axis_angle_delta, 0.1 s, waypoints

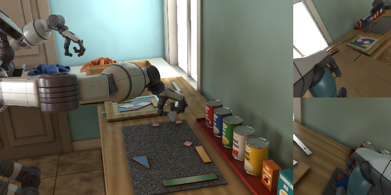R 866 -256 51, 1 17 -99, 100 -5 0, 25, tips 25 27 134, 25 89 135, 9 55 79. L 480 441 223, -7 -16 -98, -91 41 0, 19, tips 25 -31 133, 25 -86 135, 9 -54 93. Camera 448 -1509 641, 22 91 -35, 97 -26 -6

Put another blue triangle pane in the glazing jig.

right position: -1.1 5.0 -0.1; rotation: 0.00 0.00 -1.00 15.0; gripper: 1.0; thumb: 0.2 2.1 -0.8; index: 0.3 -2.1 -0.9; middle: 0.0 0.0 0.0
left position: -0.1 0.0 -0.1; rotation: 0.01 -0.35 -0.94 0.9; gripper: 1.9; index: 0.0 0.0 0.0; middle: -0.1 0.0 -0.1
